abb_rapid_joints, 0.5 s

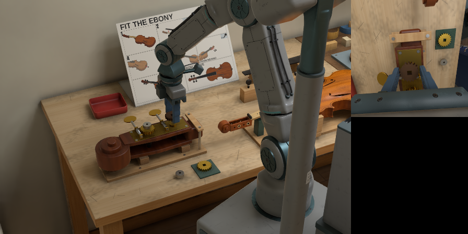R joints 16 22 18 115 -10 44 -63, 504 -9 141, 1 -1 -100, -95 32 -1, 44. Torso joints 495. Base. Camera -615 970 1173, 61 -54 -57, -68 -74 -3
MoveAbsJ [16.2,21.6,18.5,114.9,-10.5,44.3,-62.8], vmax, fine, tool0;
g_MoveTo 44.5;
Set_torso [495.0];
Set_base [0.0,0.0,0.0];

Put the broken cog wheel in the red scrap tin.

MoveAbsJ [13.9,28.2,18.0,98.3,-11.9,50.3,-62.3], vmax, fine, tool0;
g_MoveTo 34.5;
Set_base [-0.2,0.0,0.0];
